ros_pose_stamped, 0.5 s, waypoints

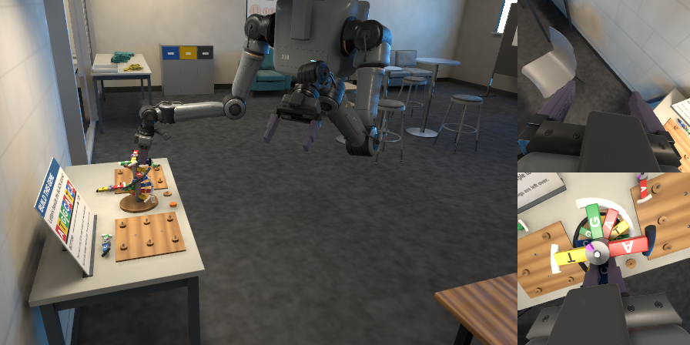R 444 -549 206, 15 -11 -98, -65 -76 -1, 17. L 573 314 548, 73 18 -65, 24 -97 0, 94. Base. Camera 1301 844 854, -70 -59 -40, -66 75 4
right_pose: {position: {x: 0.4436, y: -0.5486, z: 0.2059}, orientation: {x: 0.935, y: -0.343, z: 0.092, w: 0.026}}
right_gripper: {position: 0.0169}
left_pose: {position: {x: 0.5727, y: 0.3137, z: 0.5478}, orientation: {x: -0.903, y: -0.110, z: -0.413, w: 0.051}}
left_gripper: {position: 0.0940}
base: {forward: 0.0000, left: 0.0000, turn_left: 0.000}

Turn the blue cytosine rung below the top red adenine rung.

right_pose: {position: {x: 0.4434, y: -0.5484, z: 0.2101}, orientation: {x: 0.934, y: -0.342, z: 0.100, w: 0.036}}
right_gripper: {position: 0.0000}
left_pose: {position: {x: 0.5725, y: 0.3136, z: 0.5477}, orientation: {x: -0.903, y: -0.110, z: -0.413, w: 0.051}}
base: {forward: 0.0001, left: 0.0000, turn_left: 0.000}
